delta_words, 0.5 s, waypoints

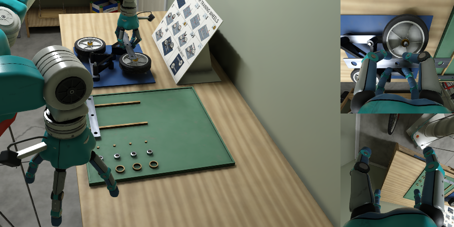R -124 503 439, -1 100 0, 12 0 99, 126, tips 0 -73 123, 72 0 123, 0 72 123, -72 0 123. L -104 704 1334, 0 100 0, 87 0 -49, 34, tips 0 24 122, 23 0 121, 0 -24 121, -24 0 122. Base. Camera 1677, 5 61 79, 100 -9 0

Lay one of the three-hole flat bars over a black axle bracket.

R right 0 L right 8 down 18 away 75 tipaway 1 close 15t500487494i482501492m500518492r519501492 B500500500
